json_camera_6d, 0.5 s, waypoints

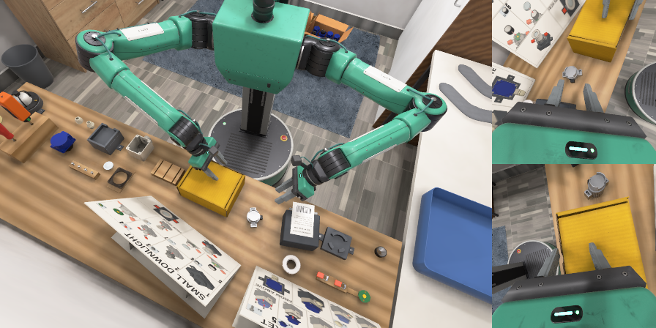R -98 20 968, 45 57 69, -42 81 -40, 60. L 111 102 884, -68 50 54, 12 -65 75, 40. Base. Camera 964, 5 -47 -88
{"right": {"position": [-0.098, 0.020, 0.968], "rotation": [0.787, 0.113, -0.607, -0.424, 0.813, -0.399], "gripper": 0.060}, "left": {"position": [0.111, 0.102, 0.884], "rotation": [-0.720, -0.580, -0.381, 0.121, -0.646, 0.754], "gripper": 0.040}, "base": [0.000, 0.000, 0.000]}

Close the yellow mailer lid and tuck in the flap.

{"right": {"position": [-0.097, 0.021, 0.970], "rotation": [0.786, 0.116, -0.607, -0.423, 0.818, -0.390], "gripper": 0.060}, "left": {"position": [0.199, 0.076, 0.899], "rotation": [-0.726, -0.665, -0.177, 0.095, -0.351, 0.931], "gripper": 0.040}, "base": [0.000, 0.000, 0.000]}
